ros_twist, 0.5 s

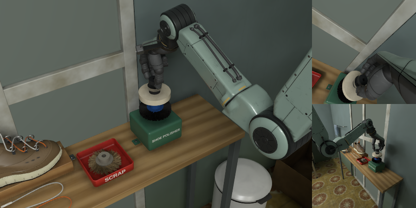R 639 14 226, 0 -1 -100, 97 -23 0, 42, tips 20 26 149, 31 86 150, 8 87 150, -13 49 78. Camera -111 525 827, 65 -45 -61, -58 -82 -2

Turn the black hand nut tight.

twist: {linear: {x: -0.001, y: 0.000, z: -0.001}, angular: {x: 0.00, y: 0.00, z: 1.32}}
gripper: {position: 0.041}
thumb: {thumb_x: 0.000, thumb_y: 0.000, thumb_z: 0.000}
index: {index_x: 0.000, index_y: 0.000, index_z: 0.000}
middle: {middle_x: 0.000, middle_y: 0.000, middle_z: 0.000}
ring: {ring_x: 0.000, ring_y: 0.000, ring_z: 0.002}
